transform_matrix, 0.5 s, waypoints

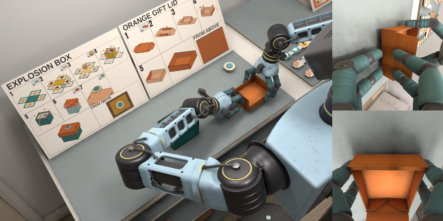R 411 -206 883, -1 21 -98, -100 -4 0, 91, tips 19 -52 131, 19 55 132, -19 53 132, -19 -53 131. L 406 -84 893, 2 -83 -56, 1 -56 83, 14, tips 19 14 131, 19 -16 131, -19 -16 131, -19 15 131. Base. Camera -110 489 1870, 53 -29 -80, -57 -82 -8
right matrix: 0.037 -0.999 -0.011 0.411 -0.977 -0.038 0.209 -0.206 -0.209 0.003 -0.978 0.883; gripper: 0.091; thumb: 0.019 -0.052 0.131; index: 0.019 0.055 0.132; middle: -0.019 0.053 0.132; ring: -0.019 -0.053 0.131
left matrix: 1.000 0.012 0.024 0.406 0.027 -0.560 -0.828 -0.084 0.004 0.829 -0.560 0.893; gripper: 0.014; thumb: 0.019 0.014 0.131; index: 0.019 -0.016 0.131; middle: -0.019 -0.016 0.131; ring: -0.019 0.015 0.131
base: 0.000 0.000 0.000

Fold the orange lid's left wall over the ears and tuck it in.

right matrix: 0.031 -1.000 -0.001 0.411 -0.978 -0.030 0.207 -0.206 -0.207 -0.005 -0.978 0.871; gripper: 0.077; thumb: 0.019 -0.036 0.133; index: 0.019 0.029 0.132; middle: -0.019 0.027 0.132; ring: -0.019 -0.028 0.131
left matrix: 1.000 0.015 0.021 0.406 0.026 -0.615 -0.788 -0.104 0.001 0.789 -0.615 0.891; gripper: 0.016; thumb: 0.019 0.017 0.131; middle: -0.019 -0.015 0.130; ring: -0.019 0.016 0.130
base: 0.000 -0.001 0.000
